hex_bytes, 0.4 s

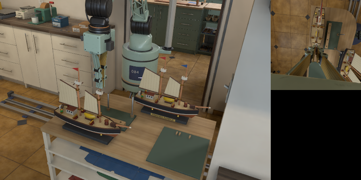R -136 516 975, -1 100 0, 44 0 90, 4. Base. Camera 1635, 2 49 87, 100 -4 0

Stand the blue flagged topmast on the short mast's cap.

7FC800860800800800FFF800800800
